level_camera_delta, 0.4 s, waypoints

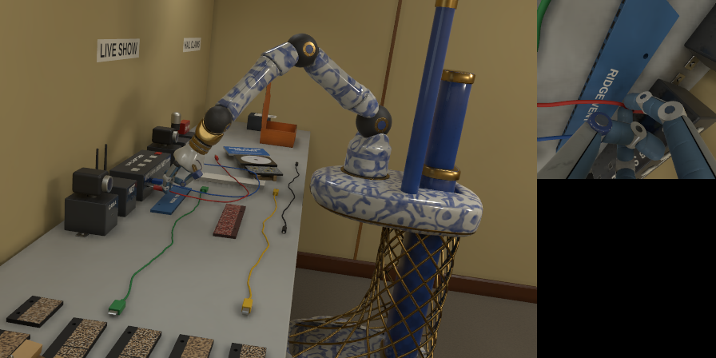R -232 470 1454, -49 87 6, -87 -50 8, 14, tips 0 28 102, 8 1 146, -8 3 146. Base. Camera 508, 3 27 96, 99 -12 0

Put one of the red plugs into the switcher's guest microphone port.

R482494501500500500501t500500500i491501494m511499494 B500500500
